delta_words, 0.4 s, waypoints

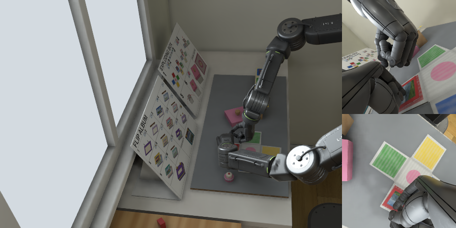R 135 1073 1161, -76 58 29, 52 81 -27, 0, tips 13 26 104, 15 39 100, 6 37 62, -8 34 55, -18 33 50. L 113 1120 1143, 2 91 42, -3 42 -91, 0, tips 17 -37 67, 14 -40 104, 5 -37 63, -9 -34 55, -19 -32 50. Base. Camera 1901, -6 63 77, 100 10 0

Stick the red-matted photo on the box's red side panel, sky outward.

R down 1 away 1 tipaway 0 open 6t500500500i497513505m500500500r500500500l500500500 L right 1 down 5 tipaway 0t501500501i501503499m500500500r500501501l500500501 B500500500
